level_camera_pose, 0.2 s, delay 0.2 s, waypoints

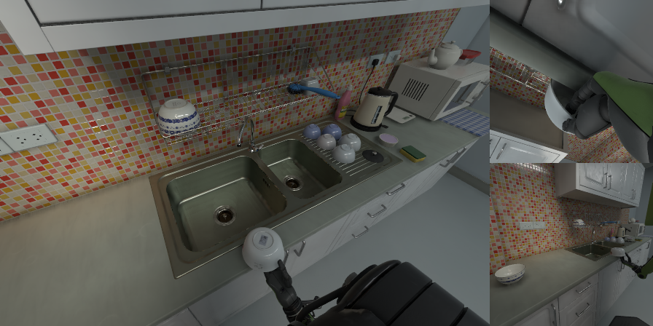R 105 671 257, -16 -95 28, -59 32 74, 0, tips 16 40 124, 23 52 125, 3 52 124, -12 56 120. Base. Head -29 43. Camera 702, 0 68 73, 100 0 0
R526668314484405528441532574000t500500500i500500500m500500500r500500500 B500500500 E500500

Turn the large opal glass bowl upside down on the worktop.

R526672315480408534444539573000t500534482i497482491m502491496r500497499 B500500499
